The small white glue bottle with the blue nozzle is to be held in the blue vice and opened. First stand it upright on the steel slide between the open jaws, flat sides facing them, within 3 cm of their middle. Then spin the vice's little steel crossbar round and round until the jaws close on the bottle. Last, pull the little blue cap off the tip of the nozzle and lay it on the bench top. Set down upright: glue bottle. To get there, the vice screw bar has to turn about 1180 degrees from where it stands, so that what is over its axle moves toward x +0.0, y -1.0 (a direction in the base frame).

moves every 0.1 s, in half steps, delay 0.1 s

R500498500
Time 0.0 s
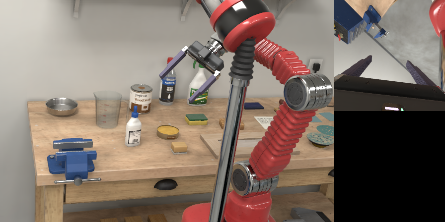C523 R527652651437565458574533441128

R498502506502498499500
R496510513507496498500
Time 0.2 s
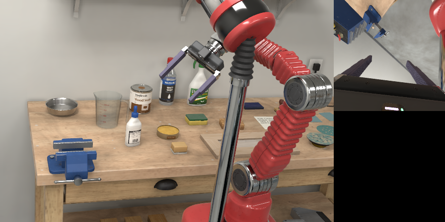C523 R527652651437565458574533441128

R490520526516490496500
R487530538523486494500
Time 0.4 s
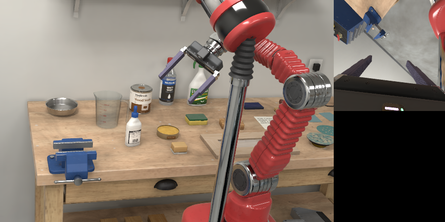C523 R526653653439567458575534444128

R483538549528484491500
R482544553532482491500
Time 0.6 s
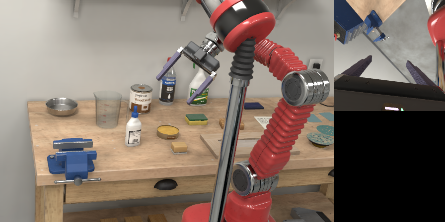C523 R525657657443572461579537451128

R481544557534480491500
R480546559534480491500
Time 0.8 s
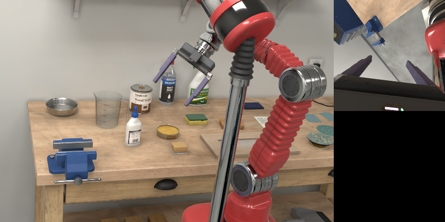C523 R523661663448578466583539461128

R480544559534480491500
R480544559534480491500
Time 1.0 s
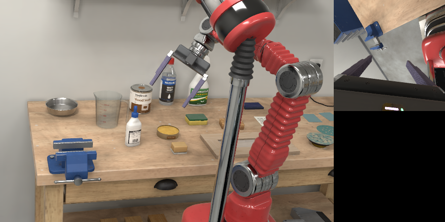C523 R521666669452583471587540471128

R480544561534482491500
R480544561534482491478
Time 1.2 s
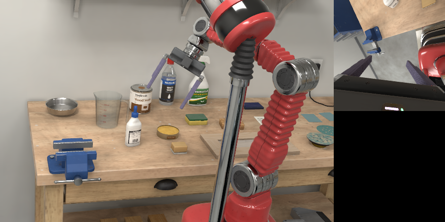C523 R519671675457588478590540482128

R480542559534480491500
R480542561534480489500
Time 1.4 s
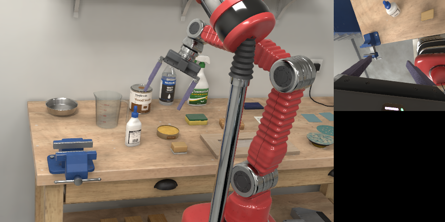C523 R517675681461591485592538493128

R478542560536480490500
R478542560536482492500
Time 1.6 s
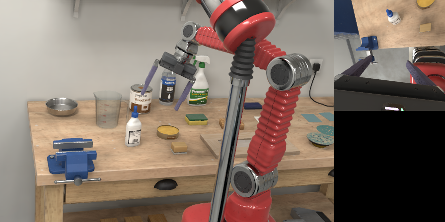C523 R515680687465594494594535504127

R480540561533482493500
R480540561534480491500
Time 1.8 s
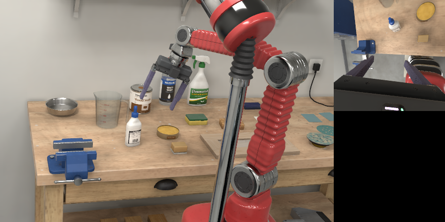C523 R513684693468595503594531514109

R477540562534480491500
R478540560534480491500
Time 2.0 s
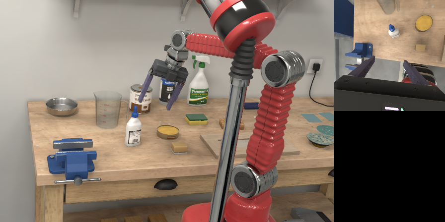C523 R511688699471595511593526525106

R477538562536480492500
R478538560536480492500
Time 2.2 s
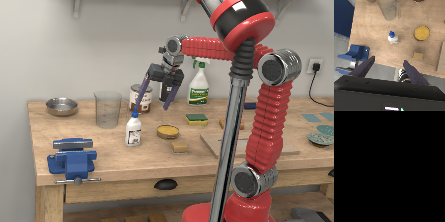C523 R508692706473594520592519534106

R479536558534482491500
R480534554529484492500
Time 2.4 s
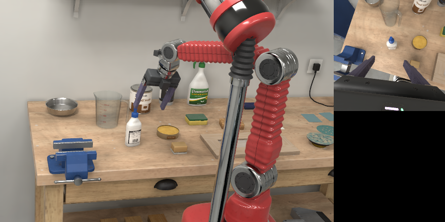C523 R506696712474592529590512542106

R483526545525486495500
R488520534520490496500
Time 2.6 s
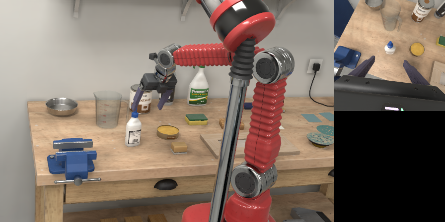C523 R504700717475590536588505548106

R494510519513494498500
R498504508
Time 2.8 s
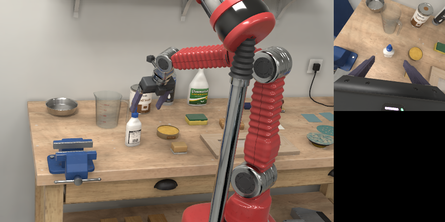C523 R503702720475588541586501551106

hold
hold
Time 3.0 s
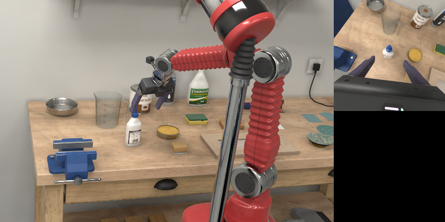C523 R503702721475587542586500551106

hold
hold
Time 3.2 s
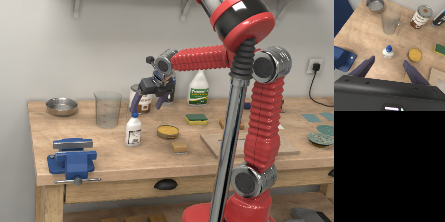C523 R503702721475587542586500551106

hold
R500496500
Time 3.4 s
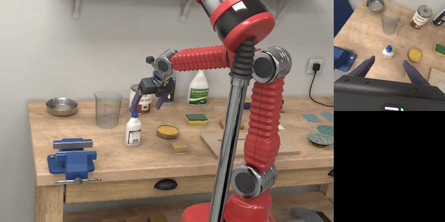C523 R503702721475587542586500551106

hold
hold
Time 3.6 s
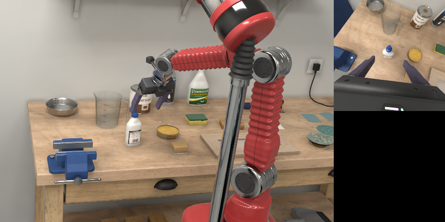C523 R503702721475587542586500551106

R498500499500500500484
R494510507
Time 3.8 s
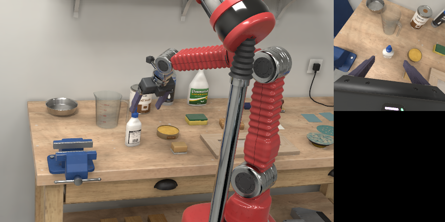C523 R503702721475587542586500551106

R488526513500498500500
R480546525
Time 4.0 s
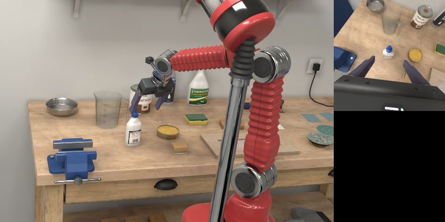C523 R502703722475587542586500551106

R474562532
R470574537
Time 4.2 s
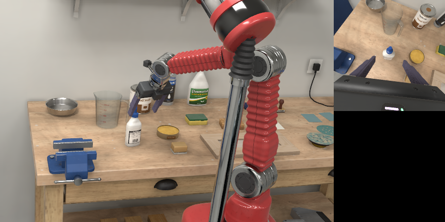C523 R500709724475587542585500552097

R473574536
R476568532
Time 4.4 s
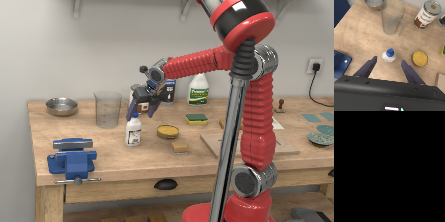C523 R497716728475587542585500552090

R481558528
R487542521
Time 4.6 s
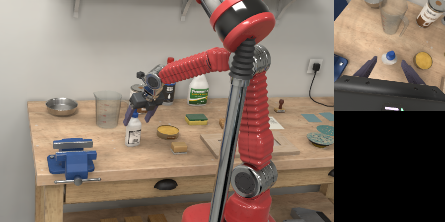C523 R494723731475587542586500552090

R492526512
R496510505
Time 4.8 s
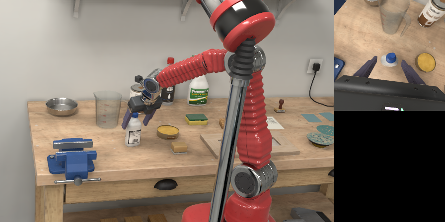C523 R493727734475587542585500552090

hold
hold
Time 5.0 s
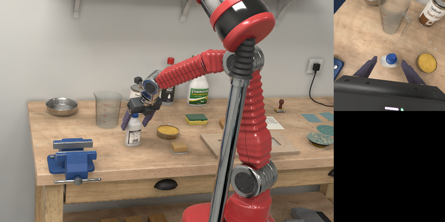C523 R493728734475587542585500552090

hold
R500498500500500500464
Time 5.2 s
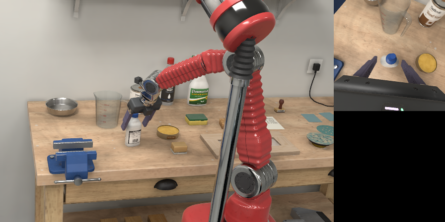C523 R493728734475587542585500552090

hold
hold
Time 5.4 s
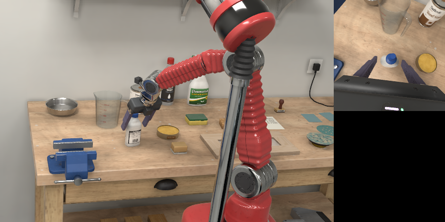C523 R493728734475587542585500552090

hold
hold
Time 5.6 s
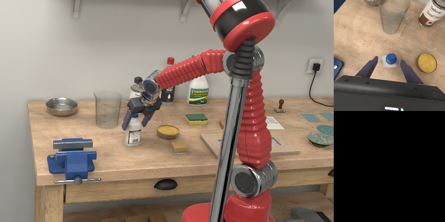C523 R493728734475587542585500552079

hold
hold
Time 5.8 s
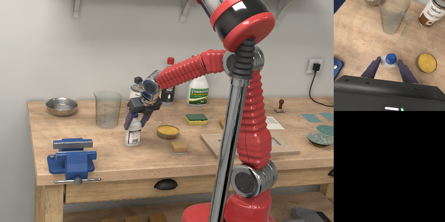C523 R493728734475587542585500552065

hold
R500490500
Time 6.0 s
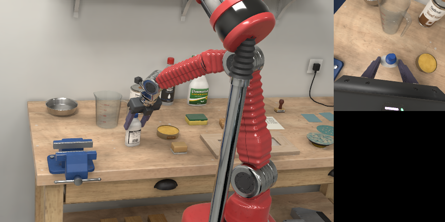C523 R493728734475587542585500552064

R500478500
R496458493
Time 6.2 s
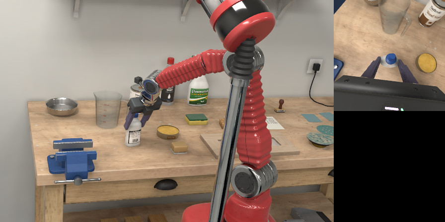C523 R493728734475587542585500552064

R489444480
R479430467502502501500
